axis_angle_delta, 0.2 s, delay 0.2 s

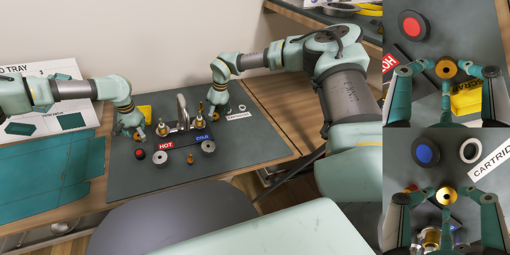R 559 -254 929, 0 1 -100, -96 -29 0, 52, tips 0 -34 146, 30 17 146, -29 17 147. L 530 105 925, 0 0 -100, 3 100 0, 53, tips 0 35 147, 30 -17 146, -30 -17 147. Base. Head -14 51. Camera 102 -20 1442, 61 -16 -78, -25 -97 0

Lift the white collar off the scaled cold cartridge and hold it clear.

right position: -1.3 2.4 8.1; rotation: -0.01 0.01 -1.00 39.1; thumb: 0.0 0.1 0.0; index: -0.1 0.0 0.0; middle: 0.1 0.0 0.0
left position: 1.5 -2.6 3.8; rotation: 0.00 0.00 -1.00 29.6; gripper: 5.3; thumb: 0.0 0.0 0.0; index: 0.1 0.0 0.0; middle: 0.0 0.0 0.0
base: 0.0 0.0 0.0
head: 0.1 0.0
